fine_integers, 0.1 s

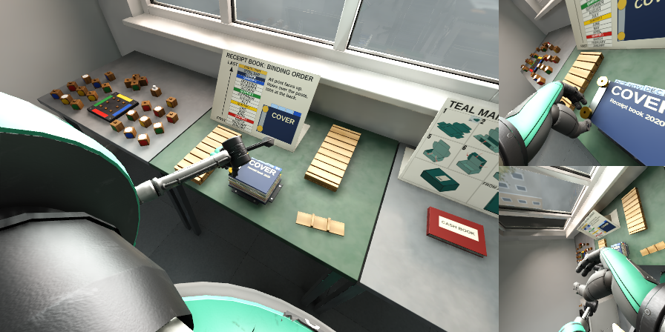R 423 -122 1338, -29 92 26, 70 38 -60, 19, tips 15 30 124, 24 64 125, 6 64 125, -10 40 66, -22 39 59. L 439 349 838, 0 -1 -100, -52 -85 1, 30, tips 15 -24 124, 24 -70 126, 6 -67 125, -10 -40 66, -21 -39 59. Base. Head 32 50. Camera 71 41 1443, 53 34 -78, 53 -85 -1
42343,-12194,133827,-10939,-7534,-5153,1934,1482,2989,12384,2386,6420,12544,614,6426,12503,-972,4041,6580,-2158,3872,5944,43929,34860,83819,30143,-8531,70,2958,1451,-2383,12389,2352,-7008,12573,558,-6674,12456,-998,-4030,6584,-2144,-3939,5931,0,0,0,5589,8770

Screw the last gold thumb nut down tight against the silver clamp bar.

42392,-12271,133748,-10938,-7523,-5148,1898,1499,3019,12386,2384,6404,12542,612,6410,12499,-972,4040,6585,-2125,3870,5930,43948,34655,83891,31425,-1401,-103,3050,1476,-2450,12386,2342,-6993,12591,630,-6911,12532,-1003,-4038,6599,-2079,-3934,5872,1,-32,-4,5591,8769
